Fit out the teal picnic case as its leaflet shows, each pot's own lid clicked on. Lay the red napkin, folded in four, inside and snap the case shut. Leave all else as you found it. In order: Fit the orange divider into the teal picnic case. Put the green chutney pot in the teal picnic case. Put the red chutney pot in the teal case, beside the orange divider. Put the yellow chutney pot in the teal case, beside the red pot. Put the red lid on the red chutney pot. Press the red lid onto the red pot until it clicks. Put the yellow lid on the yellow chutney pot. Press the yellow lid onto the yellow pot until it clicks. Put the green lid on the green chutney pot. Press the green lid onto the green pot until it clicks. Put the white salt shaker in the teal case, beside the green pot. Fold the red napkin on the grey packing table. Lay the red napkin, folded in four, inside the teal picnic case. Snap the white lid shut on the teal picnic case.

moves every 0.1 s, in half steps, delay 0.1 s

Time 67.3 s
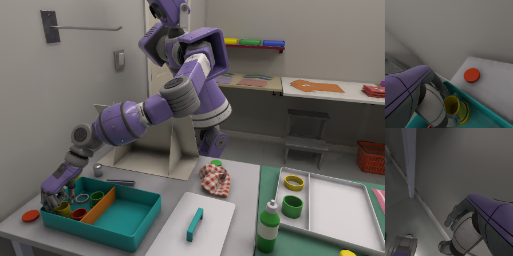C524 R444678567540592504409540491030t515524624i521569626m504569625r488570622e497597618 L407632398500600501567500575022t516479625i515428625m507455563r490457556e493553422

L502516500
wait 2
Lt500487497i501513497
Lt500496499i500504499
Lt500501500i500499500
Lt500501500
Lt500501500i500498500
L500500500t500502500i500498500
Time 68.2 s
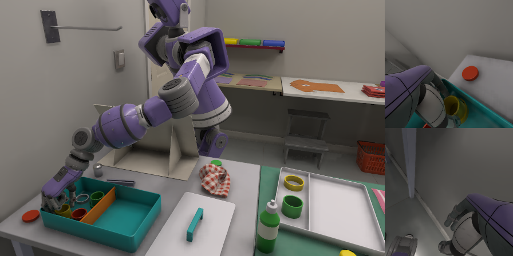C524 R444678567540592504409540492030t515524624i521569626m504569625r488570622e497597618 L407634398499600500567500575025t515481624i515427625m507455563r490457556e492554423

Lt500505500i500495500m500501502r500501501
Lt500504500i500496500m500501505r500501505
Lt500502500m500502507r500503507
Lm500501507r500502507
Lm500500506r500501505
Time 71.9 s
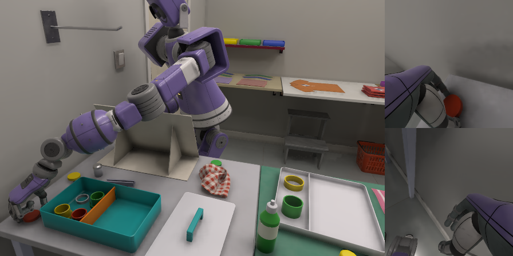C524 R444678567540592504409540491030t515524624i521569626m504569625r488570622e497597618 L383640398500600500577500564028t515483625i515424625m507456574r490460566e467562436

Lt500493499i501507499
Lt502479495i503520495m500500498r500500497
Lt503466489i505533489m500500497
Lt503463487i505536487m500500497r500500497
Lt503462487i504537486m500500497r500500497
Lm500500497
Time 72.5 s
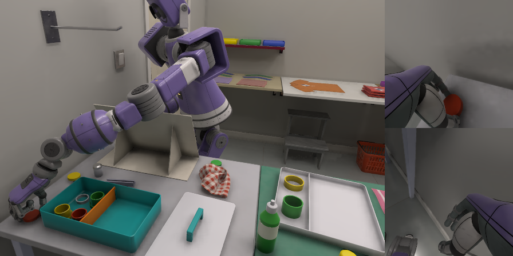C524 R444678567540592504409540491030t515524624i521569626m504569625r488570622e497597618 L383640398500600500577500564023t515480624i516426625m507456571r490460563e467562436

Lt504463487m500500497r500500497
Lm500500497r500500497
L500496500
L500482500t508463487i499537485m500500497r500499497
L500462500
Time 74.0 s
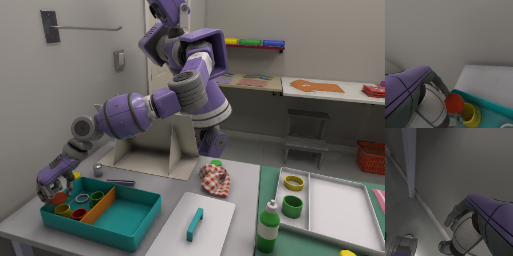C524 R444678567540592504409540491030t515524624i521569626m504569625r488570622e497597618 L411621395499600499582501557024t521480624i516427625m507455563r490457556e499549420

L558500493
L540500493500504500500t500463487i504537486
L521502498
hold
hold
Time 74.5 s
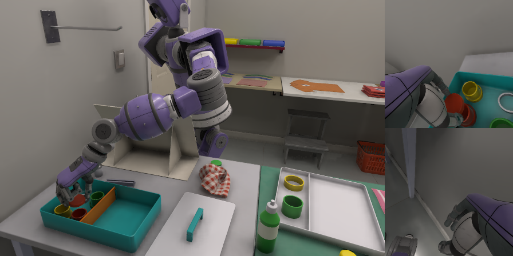C524 R444678567540592504409540491030t515524624i521569626m504569625r488570622e497597618 L422622394500600500584500554024t521480624i517426625m507455563r490457556e512547419

hold
L501514496t499463487
L503528494
L503536494e488506500
L501534496
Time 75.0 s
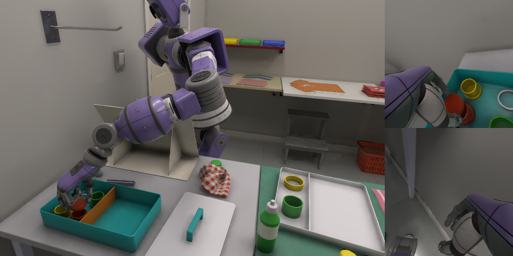C524 R444678567540592504409540491030t515524624i521569626m504569625r488570622e497597618 L422626393500600500584500554024t519480624i518426625m507455563r490457556e511548420

L500526500
L502522500
L500512500
hold
hold
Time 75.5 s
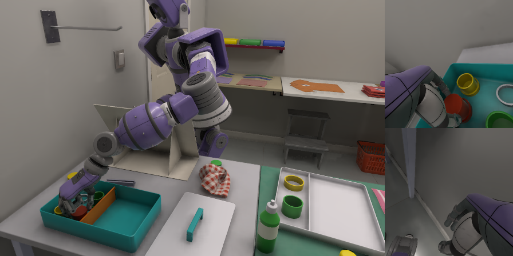C524 R444678567540592504409540492030t515524624i521569626m504569625r488570622e497597618 L422631393500600500584500554024t518480624i518426625m507455563r490457556e509549420

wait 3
L502502498
hold
hold
Lt500481495i500520495
L502498500t500501500i500501500
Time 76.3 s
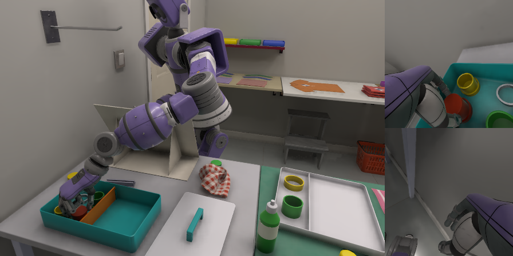C524 R444678567540592504409540491030t515524624i521569626m504569625r488570622e497597618 L422631393500600500584500554024t518479624i518426625m507455563r490457556e509549420

L502486500i500499500
L500474500t500501500i501499500
L498478500t500501500i501499500
Lt500502500i501498500
Lt499506500i499495500m500501504r500502504
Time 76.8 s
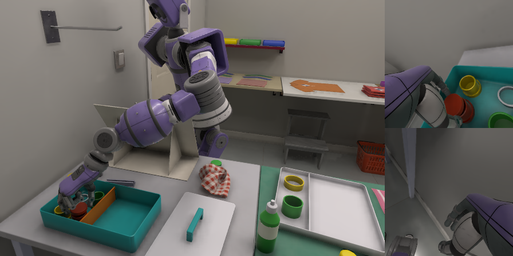C524 R444678567540592504409540491030t515524624i521569626m504569625r488570622e497597618 L423627393500600500584500554028t518482624i518423626m507455563r490457556e510548420

Lt497497500i497501500m499501512r500503510
Lt497490500i497509500
Lt498487500i498511500
Lt499493500i499509500
Lt501487497i502515497m500500499r500500499
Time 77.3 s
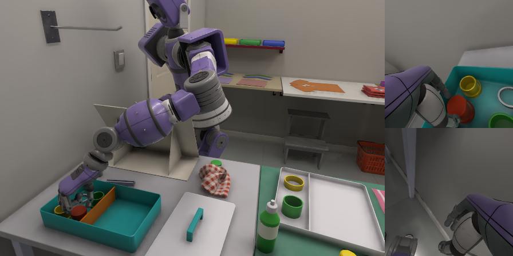C524 R444678567540592504409540491030t515524624i521569626m504569625r488570622e497597618 L423627393500600500584500554019t515476625i515428626m506457574r490460566e510548420

Lt499500500i500503500m501500500r500500501
Lt500497499i500505499r500500501
Lt501488497i502513496m500500498r500500498
L500500502t500499500i500502500m499500500r500500499
L497506506t501493498i501507498m500500498r500500498
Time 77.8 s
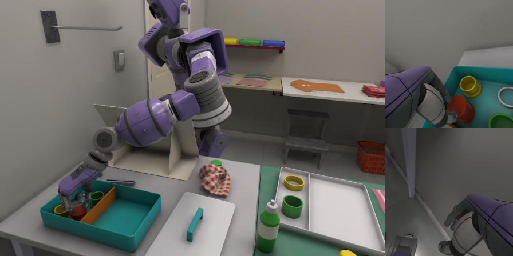C524 R444678567540592504409540491030t515524624i521569626m504569625r488570622e497597618 L423627393500600500584500554003t516467623i516441624m507457574r490460566e510548420

L497512507t499508502i498490502m500500502r500500502
L497518506m500500501
L500520502t499508502i498491502
L502526502t500508502i499492502
L504530501t501508503i499492503
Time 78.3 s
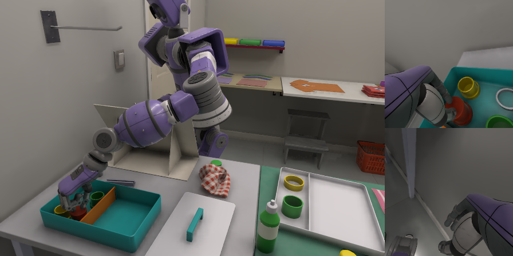C524 R444678568540592504409540491030t515524624i521569626m504569625r488570622e497597618 L422628394499600499584501554002t515466623i516441624m506457574r490460566e509549420

L506532501t501509503i499491503
L506528503t501510503i498490503
L506510503t501510502i498490502
L508490501t501511503i498490502
L504488499t501510502
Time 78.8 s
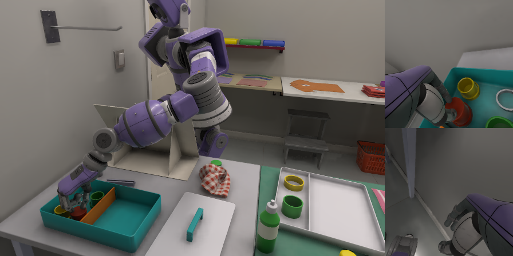C524 R444678568540591504409540492030t515524624i521569626m504569625r488570622e497597618 L422628394499600500584501554010t515471625i515435626m506457574r490460566e510549420

L502490500t501500500
Lt500495499i501504499
L500498500t500494499i501506499
L500498498i501505499
L500480500
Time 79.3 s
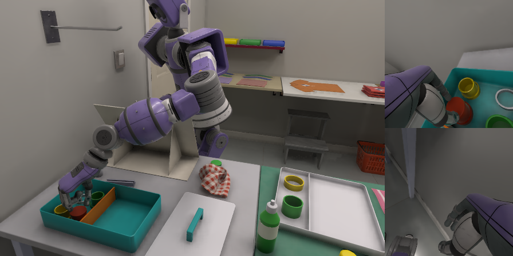C524 R444678567540592504409540491030t515524624i521569626m504569625r488570622e497597618 L422626394500600500584500554013t515473625i515433626m506457574r490460566e511548420

L497462504t500501499i500499499
L488454520t500507499i500493499
L478462543500502498500t500513500i500488500
L465476565500504498500t500517500i500484500e482490499
L456492583502506500500i500488500e467498500
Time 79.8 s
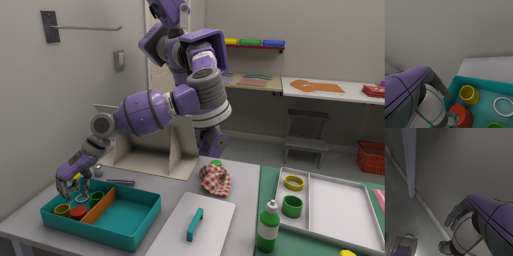C524 R444678567540592504409540491030t515524624i521569626m504569625r488570622e497597618 L420618398500600500584500554020t515477624i515428625m506457574r490460566e511546419

L452502591500506500500
L452504595500506500500
L454504593
L454502591502504500500
L452502593502506500500e439510511
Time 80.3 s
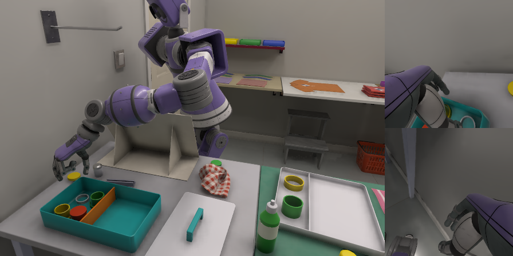C524 R444678567540592504409540491030t515524624i521569626m504569625r488570622e497597618 L408617421500600500587500550038t515490624i515417625m506457574r490460566e501548420

L452502593500506500500e434508514
L452506591500506500500
L455514587500506500500
L465536567
L477554545500502500500
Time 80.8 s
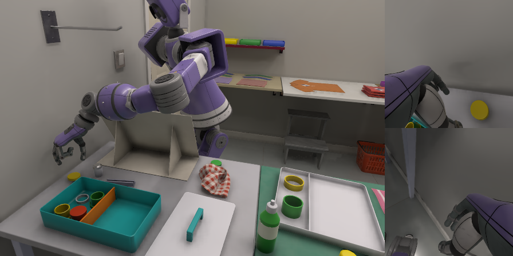C524 R444678567540592504409540492030t515524624i521569626m504569625r488570622e497597618 L396619445500600500589500546038t515490624i515417625m506457574r490460566e484552424

L490554522
L497540507e488516510
L500522500
hold
hold
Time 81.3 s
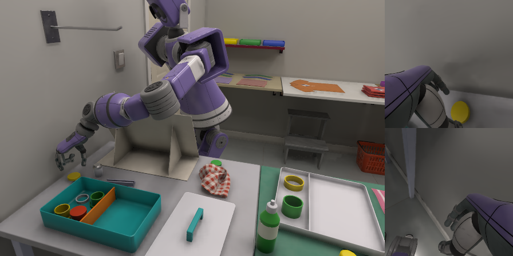C524 R444678567540592504409540491030t515524624i521569626m504569625r488570622e497597618 L392630451500600500589500545038t515490624i515417625m506457574r490460566e479558428

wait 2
L500514500
L500528500t500497500i500502500
L500538500t500494500i500505500r500500499
L500538500t500498500i500502500
L500534500t500495500i500505500
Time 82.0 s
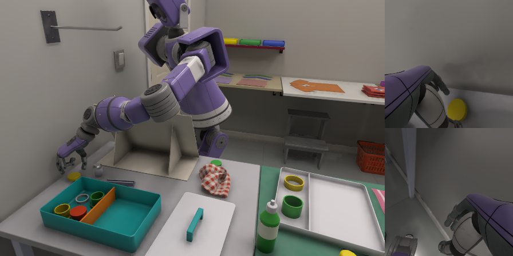C524 R444678567540592504409540492030t515524624i521569626m504569625r488570622e497597618 L392635451500600500589500545033t515486624i515420625m506457574r490460566e478561430

L500526500t500501500i500499500
L500514500
hold
hold
L500500500t500497500i500503500
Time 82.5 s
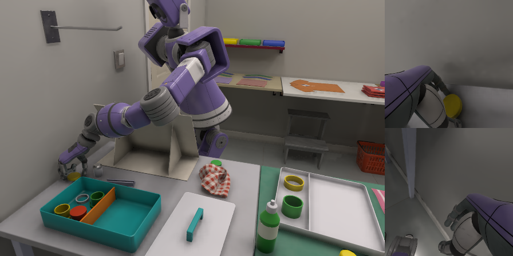C524 R444678567540592504409540491030t515524624i521569626m504569625r488570622e497597618 L392640451500600500589500545033t515486624i515420625m506457574r490460566e478563430

Lt500495500i500505500
hold
Lt500496500i500505500
Lt500496500i500504500
Lt500495499i500505499
Lt501481496i502519496m500500498r500500498
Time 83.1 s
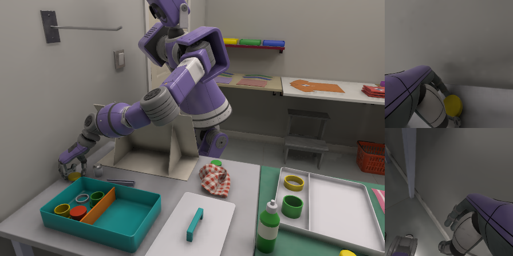C524 R444678567540592504409540491030t515524624i521569626m504569625r488570622e497597618 L392640451500600500589500545026t515482624i515425625m506457574r490460566e478563430

Lt503468490i504532490m500500497r500500497
Lt503464488i505535488m500500497r500500497
Lt503462487i505536486m500500497r500500497
Li500537485m500500497r500500497
Lt509464487m500500497r500500497
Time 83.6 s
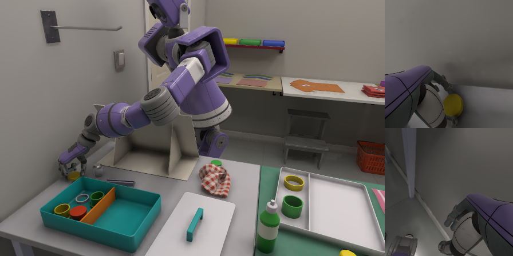C524 R444678567540592504409540491030t515524624i521569626m504569625r488570622e497597618 L392640451500600500589500545023t511479624i518427625m506456569r490460561e478563430

Lt511463487i503536486m500500497r500499497
hold
Lt504462486m500500497r500499498
hold
L498500500t499463487m500500497r500499498
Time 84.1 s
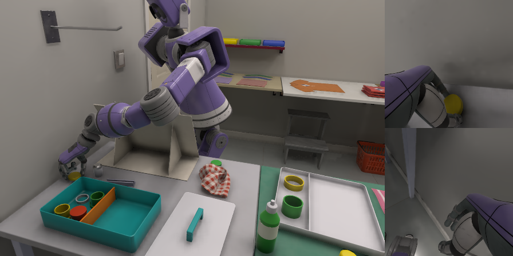C524 R444678567540592504409540491030t515524624i521569626m504569625r488570622e497597618 L392640451500600500589500545023t520480624i514427625m506456565r490459557e478563430

hold
hold
Lm500498499r500499499
hold
L500488500
L500468500
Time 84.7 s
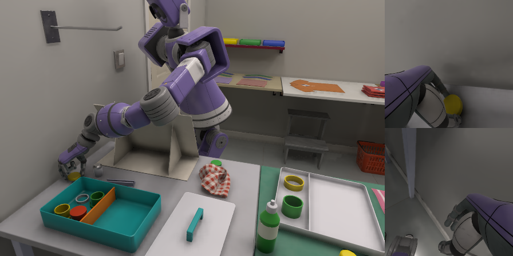C524 R444678567540592504409540492030t515524624i521569626m504569625r488570622e497597618 L392640451500600500589500545024t518480624i514427625m506455563r490457555e478563430

L500446500t500463487e503468486
L501428496e505458483
L506426479500498498500e516458481
L513438452500494498500e528462479
L522460425500488500500e539470477
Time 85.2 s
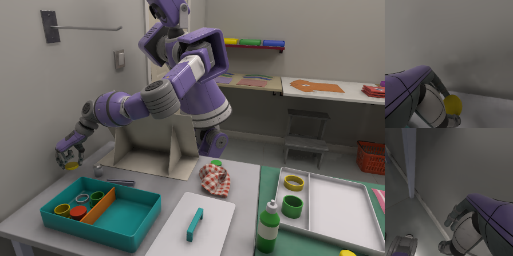C524 R444678567540592504409540491030t515524624i521569626m504569625r488570622e497597618 L393624448500600500589500546024t516480624i514427625m506455563r490457555e481554426

L526484407500486500500
L529500402500484500500
L528500397500484500500t500463487
L530504398500484500500
L528502397500484500500e530488491
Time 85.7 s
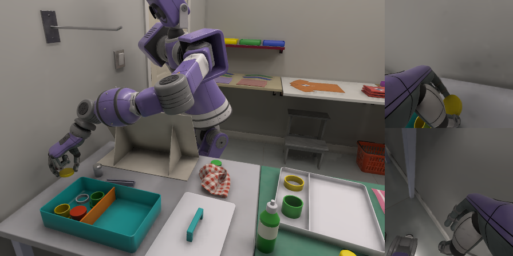C524 R444678567540592504409540491030t515524624i521569626m504569625r488570622e497597618 L399621426500600500583500556024t516480624i514427625m506455563r490457555e490551422

L529502402500484500500e523488494
L525500409498486500500e519490495
L522502427498490500500
L514502448500492500500
L508500467500494500500
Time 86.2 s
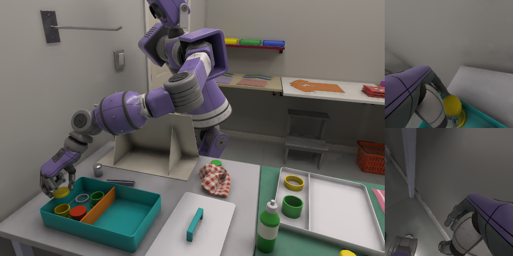C524 R444678567540591504409540492030t515524624i521569626m504569625r488570622e497597618 L406622403500600500575500566024t513480624i514427625m506455563r490457555e496549421

hold
hold
hold
hold
L500514502
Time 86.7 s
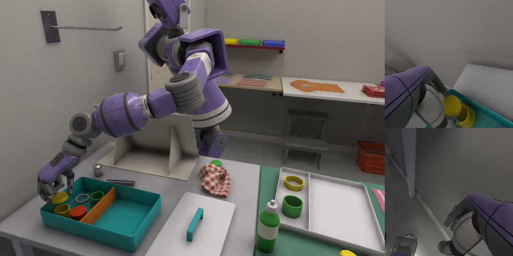C524 R444678567540592504409540491030t515524624i521569626m504569625r488570622e497597618 L407622398500600500574500568024t513480624i514427625m506455563r490457555e497549421

L499530504
L500538502t505463487
L500534500
L500528500
L500520502
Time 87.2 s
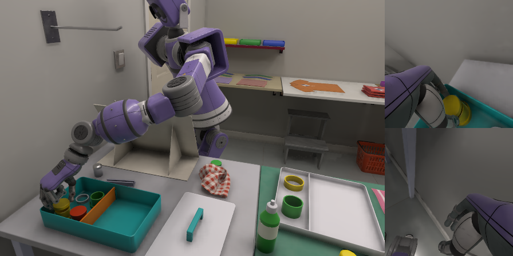C524 R444678567540592504409540492030t515524624i521569626m504569625r488570622e497597618 L407629399500600500574499568024t514480624i514427625m506455563r490457555e495552422

L500512500
hold
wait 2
Lt501480496i503519496
L500500500t501500500i500501500
Lt500501500i500499500
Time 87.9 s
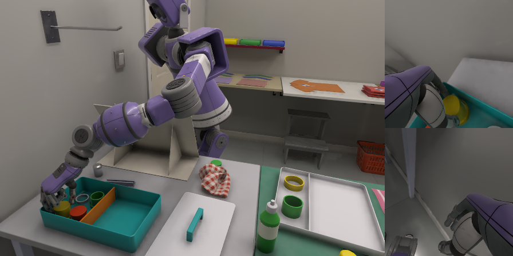C524 R444678567540592504409540491030t515524624i521569626m504569625r488570622e497597618 L407631399500600500574500568025t514480624i514426625m506455563r490457555e494554422

Lt500501500i500499500
L500500500t500501500i500499500
Lt500502500i500498500
Lt501506500i501494500m500501504r500502504
Lt501504500m500502507r500503506
Lt501502500i501498500m500502507r500503507
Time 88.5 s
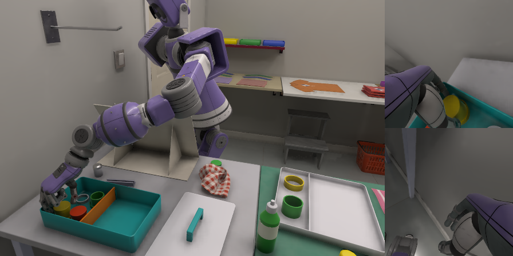C524 R444678567540592504409540491030t515524624i521569626m504569625r488570622e497597618 L407631399500600500574500568033t514486624i514420625m506455565r490458557e494554422

Lt500499500i500502500m500501507r500501506
L500492500t500499500i500502500m500500505r500500504
L500478500r500499503
L500474500t500494500i500505500r500500502
Lt500489500i500510500m500500501r500500501
